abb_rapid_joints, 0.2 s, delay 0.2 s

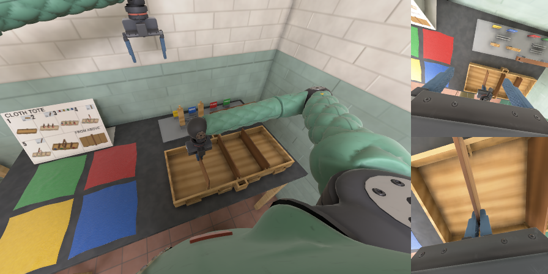R joints 72 49 -94 135 69 -86 88, 505 -132 126, 0 1 -100, -1 -100 0, 5. L joints 107 23 -90 90 -75 97 -112, 796 -27 508, 0 0 -100, 0 -100 0, 110. Torso joints 775. Base. Head -20 48. Camera 139 -30 712, 62 -23 -75, -34 -94 0
T_ROB_R: MoveAbsJ [72.4,49.0,-94.0,134.9,69.1,-85.9,88.0], vmax, fine, tool0;
T_ROB_R: g_MoveTo 5.4;
T_ROB_L: MoveAbsJ [107.1,22.9,-90.0,89.5,-74.6,96.6,-112.4], vmax, fine, tool0;
T_ROB_L: g_MoveTo 110.0;
Set_torso [775.1];
Set_base [0.0,0.0,0.0];
Set_head [-20.1,48.0];

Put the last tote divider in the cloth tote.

T_ROB_R: MoveAbsJ [71.8,48.6,-94.6,134.5,67.7,-86.0,88.4], vmax, fine, tool0;
T_ROB_R: g_MoveTo 0.4;
